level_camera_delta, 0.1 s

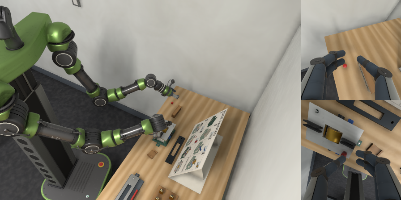R 48 1124 768, 0 100 9, 2 9 -100, 24, tips 0 -21 146, 12 20 147, -12 20 146. L 185 1114 1081, 59 70 41, 57 0 -82, 28, tips 0 23 146, 12 -22 146, -12 -22 147. Base. Camera 1229, 1 74 68, 100 -1 0

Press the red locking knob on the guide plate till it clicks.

R500502499500500500501t500500500i500500500m500500500 L500500500500500500501t500500500i500500500m500500500 B500500500
